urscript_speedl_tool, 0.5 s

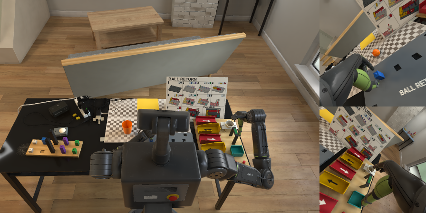R 493 1025 872, 0 100 -2, -5 2 100, 96, tips 15 -12 123, 21 106 124, 4 106 125, -13 107 122, -28 104 102. L 1 1171 898, -2 100 5, 6 5 -100, 19, tips 15 -23 124, 15 -71 125, 7 -44 73, -10 -42 63, -22 -40 57. Base. Camera 1247, 3 71 70, 100 -5 0

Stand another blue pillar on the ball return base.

speedl(in_tool([0.000, 0.000, 0.000, 0.00, 0.00, 0.00]), a=5) # right
rq_move(0) # right
set_thumb([0.000, 0.000, 0.000]) # right
set_index([0.000, 0.000, 0.000]) # right
set_middle([0.000, 0.000, 0.000]) # right
set_ring([0.000, 0.000, 0.000]) # right
set_little([0.000, 0.000, 0.000]) # right
speedl(in_tool([-0.176, -0.006, -0.110, -0.01, 0.00, 0.02]), a=5) # left
rq_move(205) # left
set_thumb([0.000, 0.000, 0.000]) # left
set_index([0.000, 0.000, 0.000]) # left
set_middle([0.000, 0.000, 0.000]) # left
set_ring([0.000, 0.003, 0.005]) # left
set_little([0.000, 0.000, 0.000]) # left
set_base([0.000, 0.000, 0.000])
